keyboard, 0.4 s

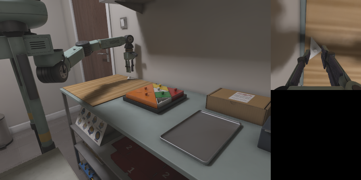R -57 276 1310, 0 100 -1, -68 0 -73, 34. Base. Camera 369, -2 33 94, 100 6 0

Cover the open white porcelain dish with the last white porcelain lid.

> a6 f20 w10 q1
